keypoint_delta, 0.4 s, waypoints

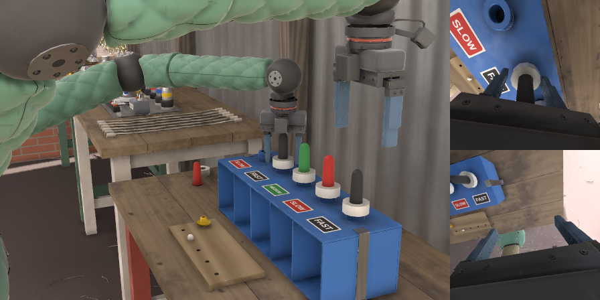R 205 212 793, 0 100 0, 37 0 -93, 110. L 137 424 1310, 0 100 0, 97 0 -23, 63. Base. Camera 611, -1 29 96, 100 2 0

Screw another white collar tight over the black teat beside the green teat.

R500500500500499500500499500 L500499499462500528539501476 B500500500
